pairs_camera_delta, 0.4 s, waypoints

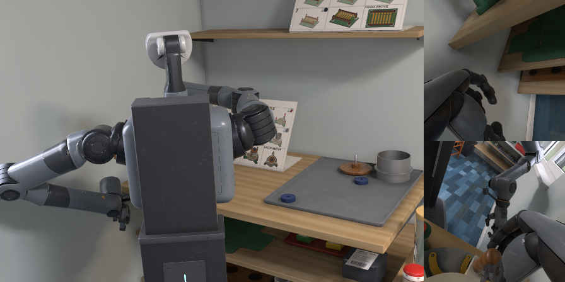R -152 37 1931, 8 95 29, -65 27 -71, 22, tips 16 26 123, 25 65 124, 6 65 124, -13 40 58. L -322 317 1842, 7 96 29, 10 28 -96, 16, tips 18 -24 107, 26 -69 109, 6 -44 75, -13 -40 67. Base. Camera 1530, -7 -96 -29

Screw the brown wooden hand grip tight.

R: position x=+1 y=+4 z=+1 rotation rx=+3.2 ry=+47.7 rz=+14.4 grip=-15 thumb thumb_x=+4 thumb_y=+25 thumb_z=-8 index index_x=-1 index_y=-13 index_z=-4 middle middle_x=+0 middle_y=-12 middle_z=-4 ring ring_x=+0 ring_y=+1 ring_z=-1 | L: position x=-1 y=+0 z=+0 rotation rx=+0.6 ry=+0.2 rz=-0.5 grip=-1 thumb thumb_x=-1 thumb_y=+0 thumb_z=+0 index index_x=+0 index_y=+1 index_z=+0 middle middle_x=+0 middle_y=+0 middle_z=-1 ring ring_x=+0 ring_y=+0 ring_z=+0 | base forward=+0 left=+0 turn_left=+0.0
